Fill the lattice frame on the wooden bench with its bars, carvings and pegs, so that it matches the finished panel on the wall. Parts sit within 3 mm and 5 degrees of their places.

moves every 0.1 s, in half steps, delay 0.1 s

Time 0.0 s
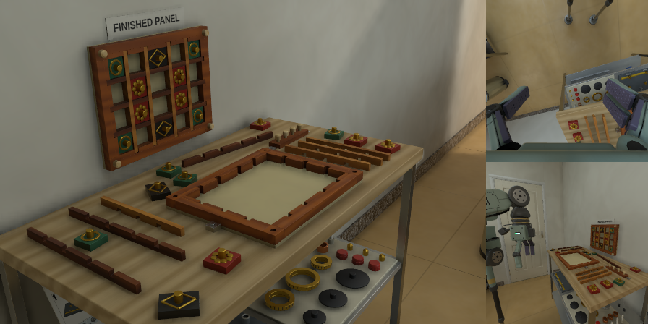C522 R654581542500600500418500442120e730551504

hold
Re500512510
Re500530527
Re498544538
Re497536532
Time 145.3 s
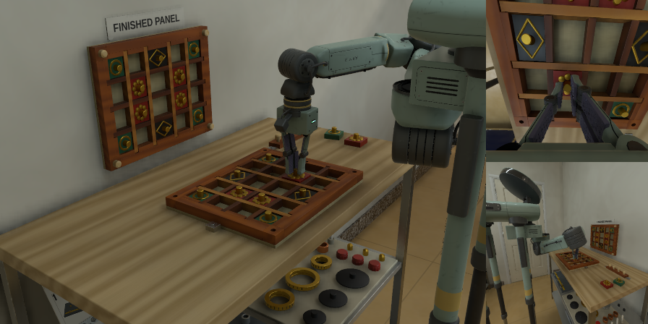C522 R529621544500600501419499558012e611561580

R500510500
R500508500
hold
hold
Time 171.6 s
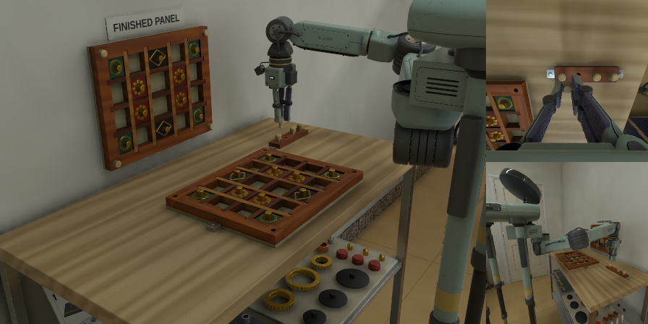C522 R523612618500600501562499579016e606564582

R433500403e468498505
R433500403
R435500404
R435500404
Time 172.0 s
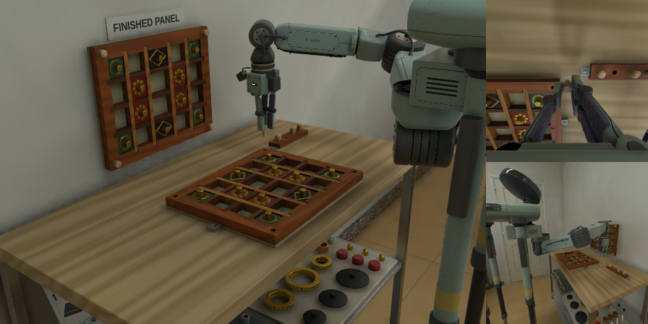C522 R510611598500600501561499579016e599562583

R433500403
R433500403
R433500403
R435500404
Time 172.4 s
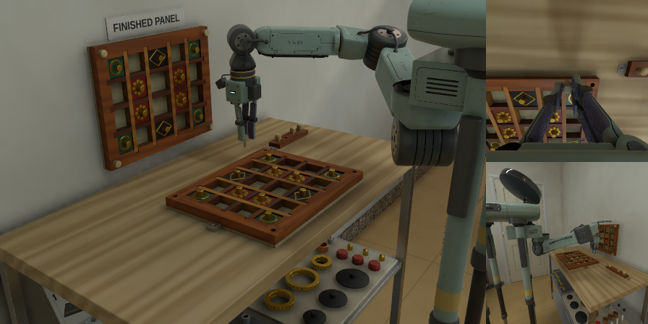C522 R496611578501600501561499579016e587559583

R433500403
R433500403
R435500404
R435500404
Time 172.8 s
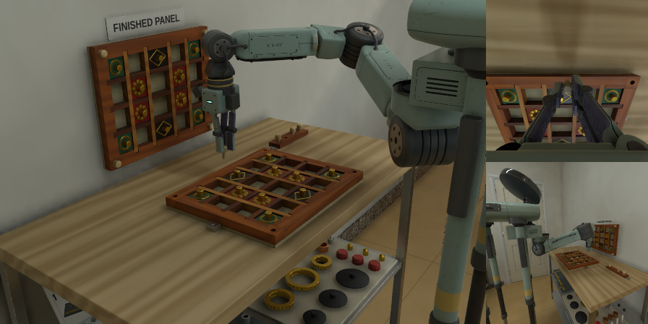C522 R483612558501600501561499579016e572556581

R433498403
R433498405
R433500403e414506465
R437502406500500502500e413530469
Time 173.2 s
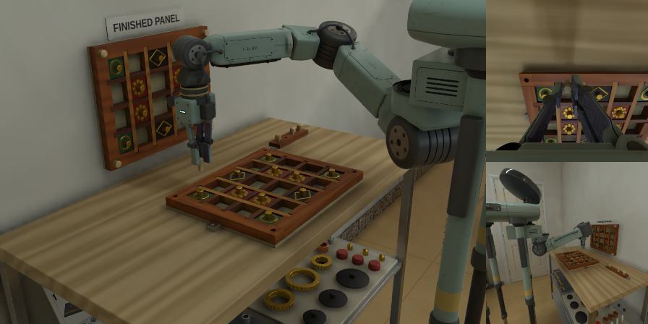C522 R469611538501600501562499579016e554554574

R444512418e422536471
R455522435
R472524459
R485522476
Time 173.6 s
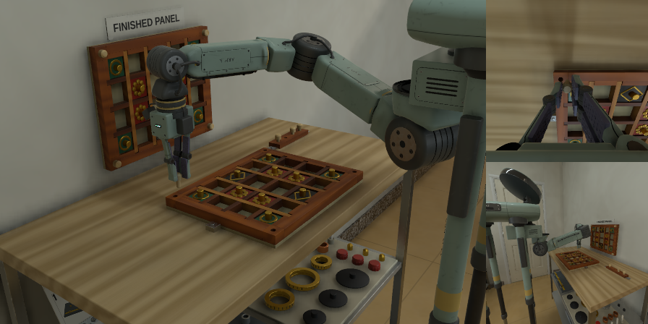C522 R458614522500600501562499579016e537560567

hold
R498506498
hold
hold
hold
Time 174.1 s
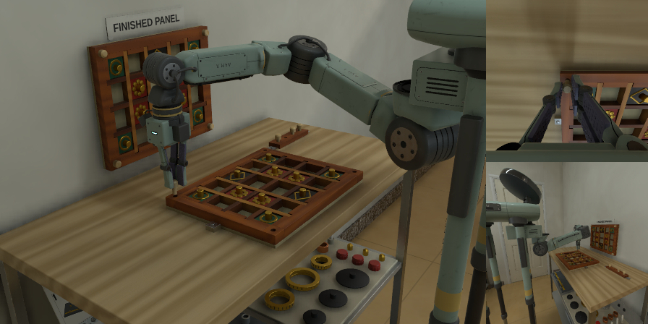C522 R457617520500600501562500579016e535561566

R502502502
R502504500498500502500
R502506500
R502506500
R500510500
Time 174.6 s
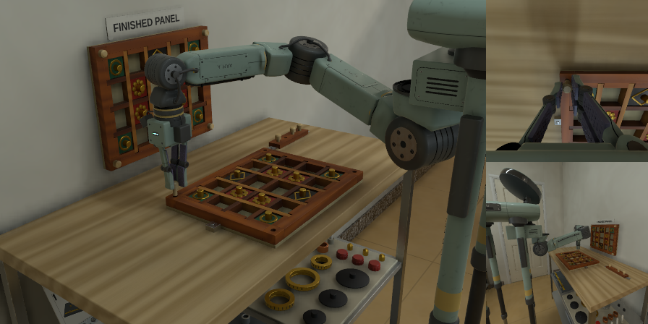C522 R458617520499600499562501579016e536561567

R500512500
R500512500
R500512500
R500512500
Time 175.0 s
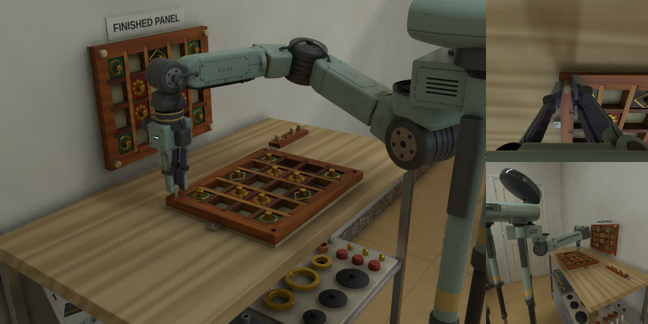C522 R458620520499600500562501579016e536562567

R500514500
R500512500
R500512500
R500510498
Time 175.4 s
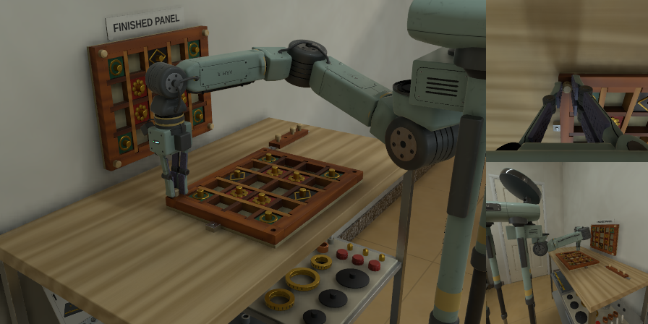C522 R457622520499600500562501579016e535564567

hold
hold
R500500500
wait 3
R500500500500500500510
hold
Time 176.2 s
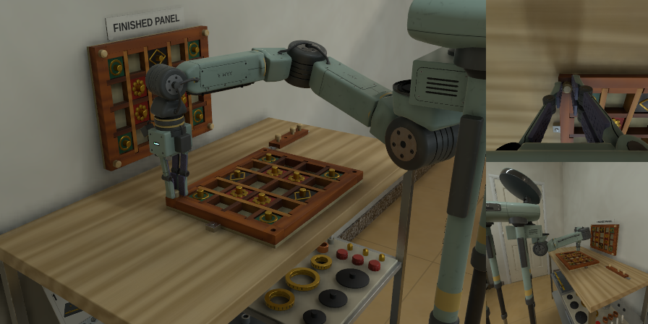C522 R457623520499600500562501579016e535564567

hold
hold
hold
hold
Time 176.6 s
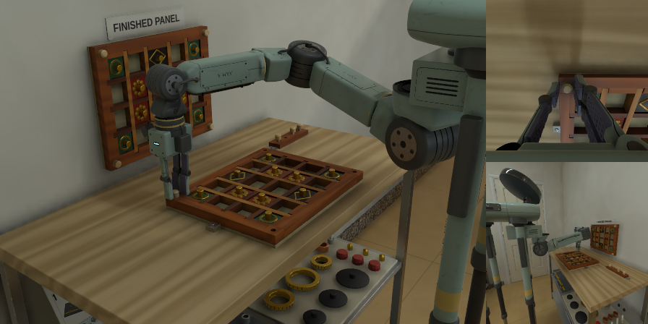C522 R457623520499600500562501579026e535564567

R500488500
R503476503
R511466515
R520464529
R534474552
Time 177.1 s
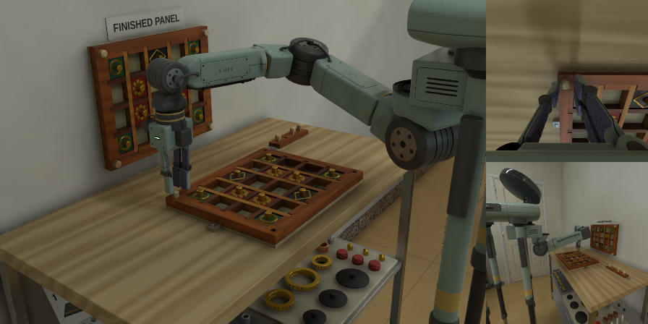C522 R458619521499600500562501579026e537562568

R548488572500500500503
R557498586
R560500589
R563500594
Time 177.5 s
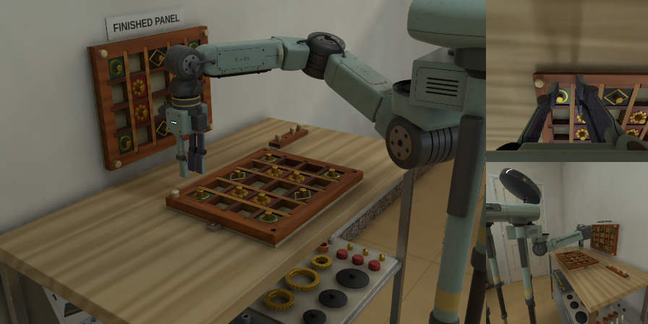C522 R467615535499600500562501579029e549560575

R563500594
R563502594
R563500594500500498500
R562500591e576512517
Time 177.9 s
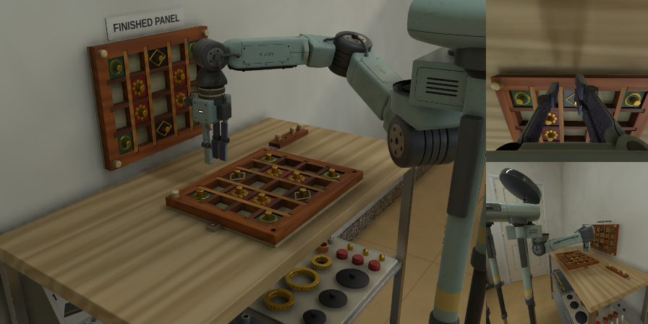C522 R480615555499600499562501579029e567562582

R563500596e575516514
R563500594e570514509
R563500596
R563500594
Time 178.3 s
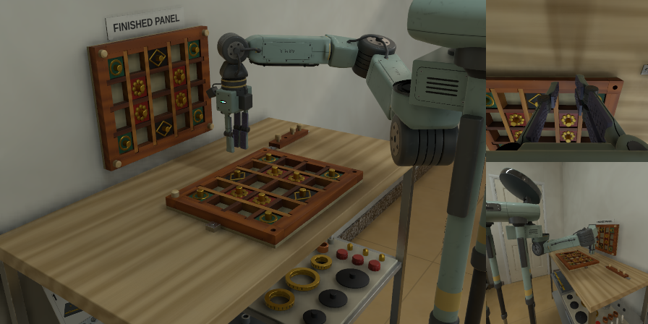C522 R493615574499600499562501579029e583565585

R563500594
R563500594
R563500594
R563500596
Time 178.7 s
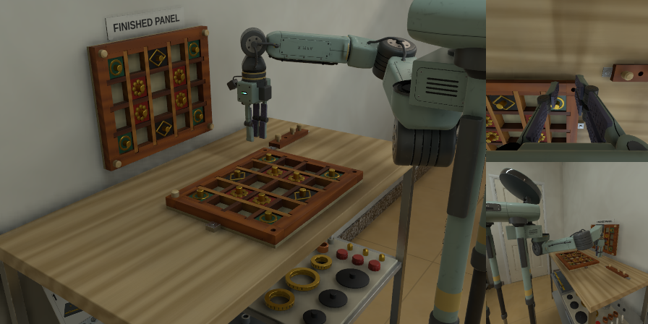C522 R506615593499600499562501579029e596567585

R560502589
R553506577502500498500
R542512562
R526518541
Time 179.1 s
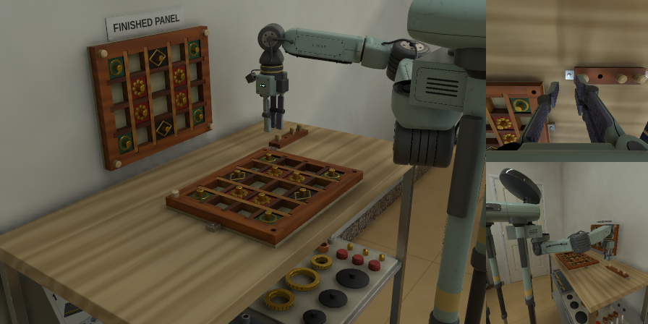C522 R518616612499600499562501579029e604568584

R514518521
R507512508
hold
hold
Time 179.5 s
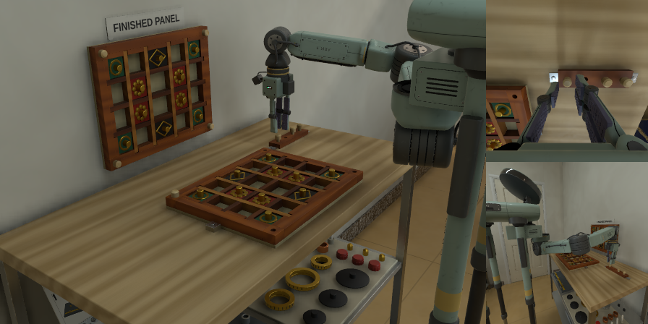C522 R522619618500600500561500579029e606570584

hold
R498512500
R498524500
R498528500
R498524500500498500500
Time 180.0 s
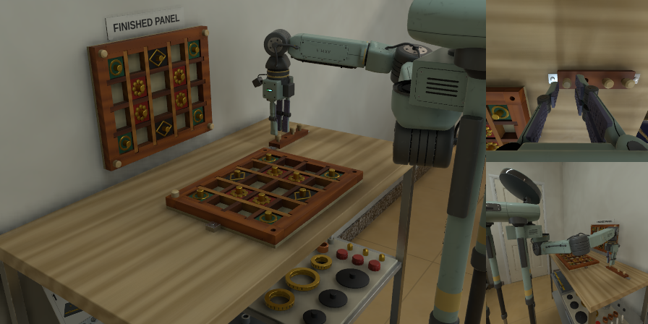C522 R522621618500600500561500579029e606571584

R500514500
R500506500
hold
R500500500500500500471
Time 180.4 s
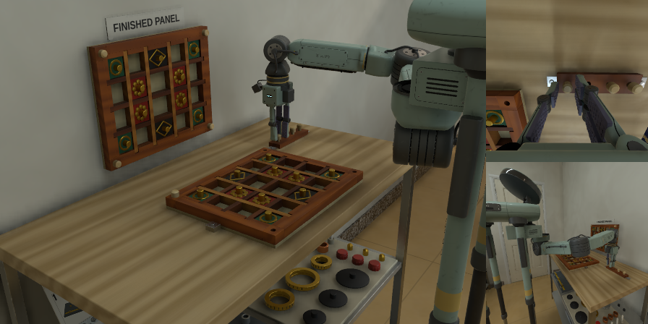C522 R522625617500600500561500579029e606573585

hold
hold
hold
hold
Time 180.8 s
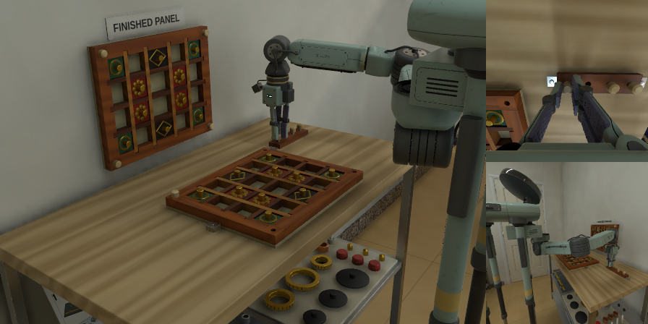C522 R522625617500600500561500579016e606573585

hold
hold
hold
R500486500
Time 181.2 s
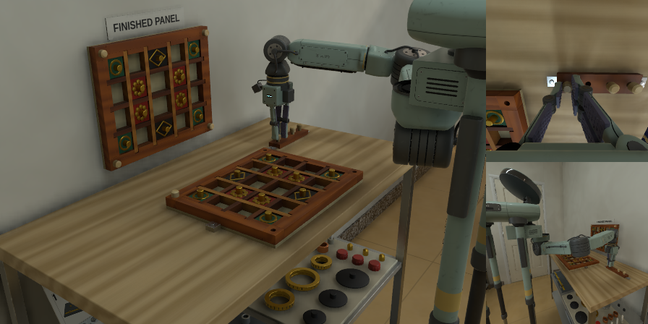C522 R522625617500600500561500579016e606573585

R500470498
R497448493
R493438486
R487448466
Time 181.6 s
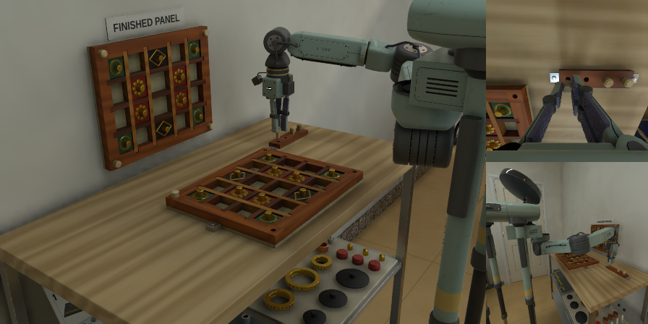C522 R522617617499600500561500579016e605570584

R478468444
R468486421e490492500
R463496408e485498503
R465510408
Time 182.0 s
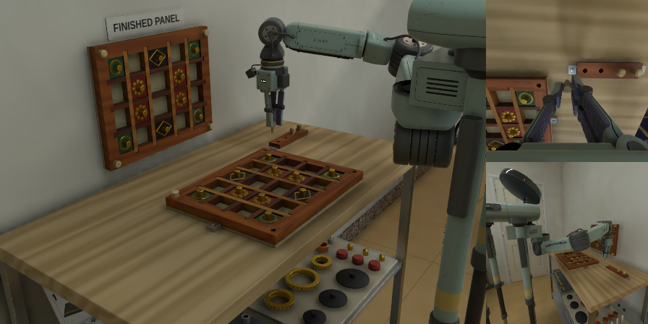C522 R517611604500600501561500579016e604565583

R472522424
R480526451
R489522475
R496514491
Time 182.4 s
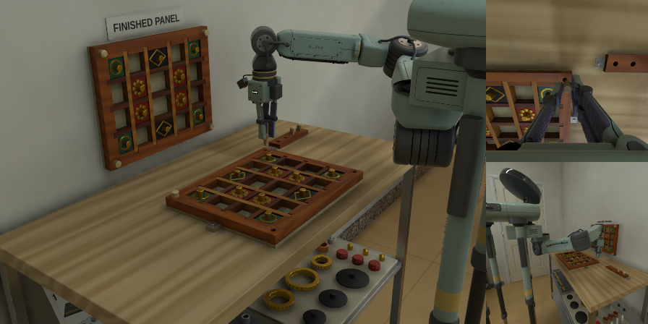C522 R511615590500600501561500579016e601566584

hold
hold
R500500500
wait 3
R500502500
R502506500
R502506500500500502500
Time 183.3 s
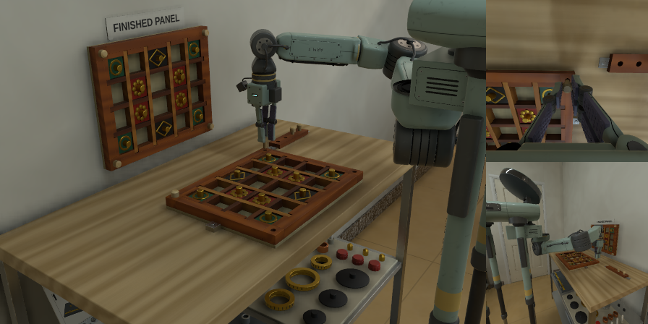C522 R511616590500600500561500579016e601567584

R502508500
R500508500
R500512500
R500512500
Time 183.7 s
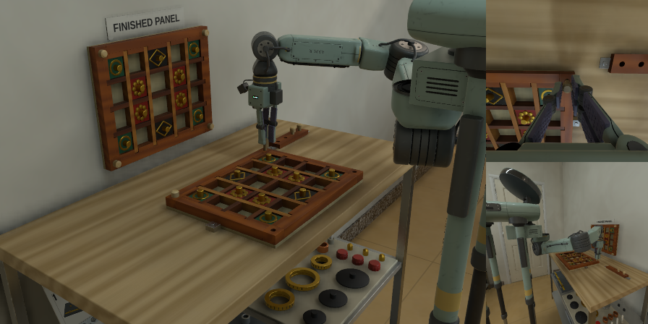C522 R511618590499600500561501579016e602568584

R500512500
R500512500
R500512500
R500512500
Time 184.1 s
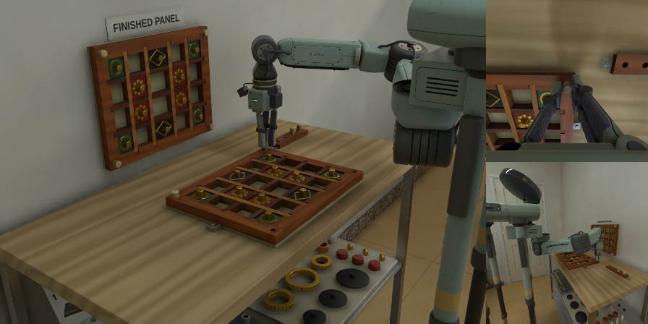C522 R511620590499600500561501579016e602569585

R500512500
R500510500
hold
hold
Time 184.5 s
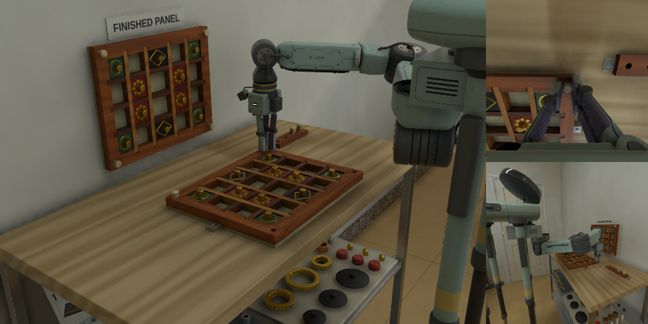C522 R511623590499600500561501579016e602570585

R500502500500500500510
hold
hold
hold
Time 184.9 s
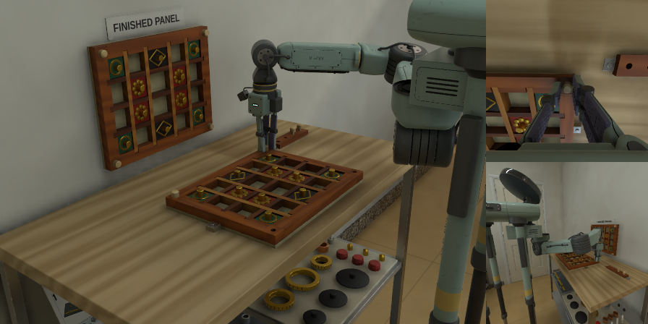C522 R511623590499600500561501579023e602570585

hold
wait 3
R500490500
R500476500
R500456500
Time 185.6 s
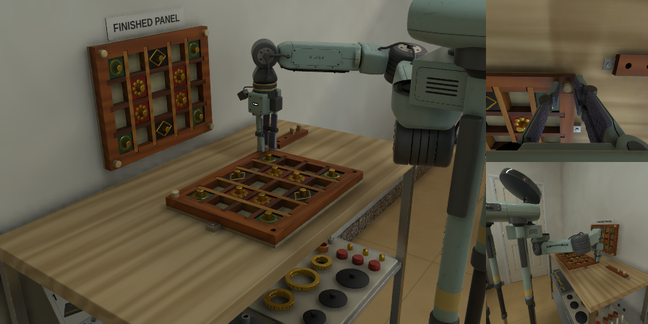C522 R511622590499600500561501579026e602570585

R500446500
R500452500
R500468500
R500484500
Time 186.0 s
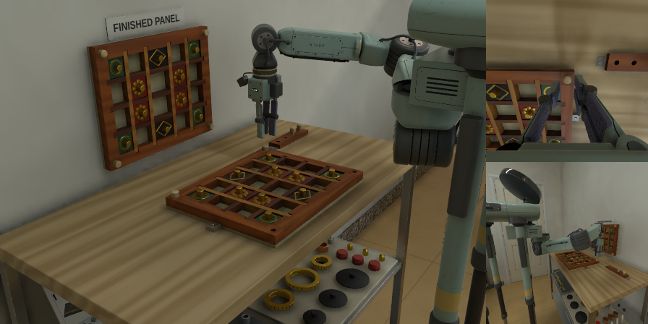C522 R511612590499600500561501579026e601565584

hold
hold
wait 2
B497498500
B489491500
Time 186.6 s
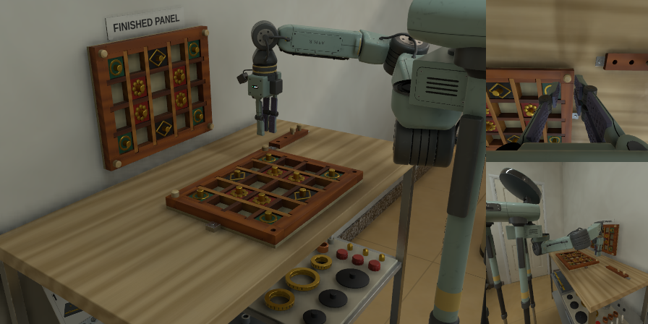C522 R511611590499600500561501579026e601564583

B479481500
B468472500
B462466500
B460465500
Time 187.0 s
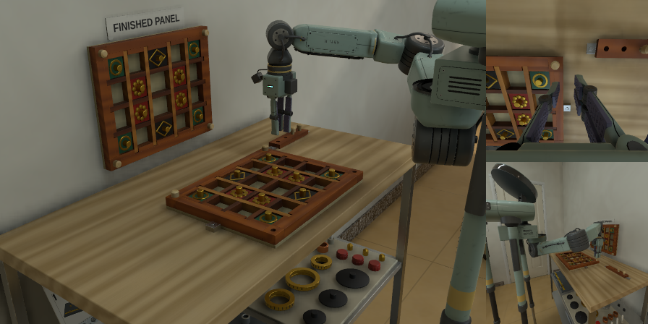C522 R524611591499600500561500579026e611564584

B463467500
B469473500
B478481500
B490492500
